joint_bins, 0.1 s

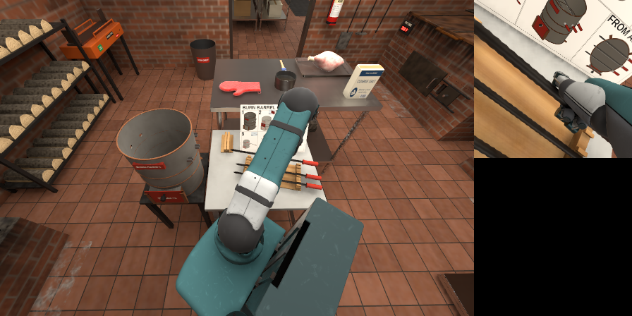R joints 83 53 100 15 -14, 127 -495 805, -20 39 -90, 30 -85 -44, 0, tips 54 100 78, 22 50 75, 5 52 70. Torso joints 686. Base. Head -53 52. Camera -15 113 1631, 37 -48 -79, -79 -61 0

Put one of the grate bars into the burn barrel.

121 122 135 135 128 0 128 128 128 128 128 127 128 128 127 128 128 128 128 128 128
